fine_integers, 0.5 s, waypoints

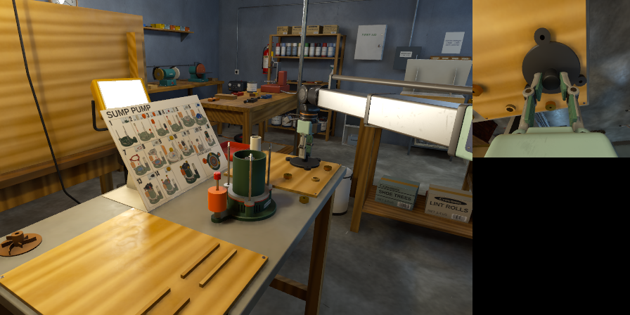R 725 -625 42, 0 0 -100, -19 -98 0, 30. Base. Camera 372 487 406, 49 -81 -32, -86 -52 2
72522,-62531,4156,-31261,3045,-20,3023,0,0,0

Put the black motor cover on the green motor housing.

72669,-59672,15828,-31264,3046,-34,1646,3,-1,-1
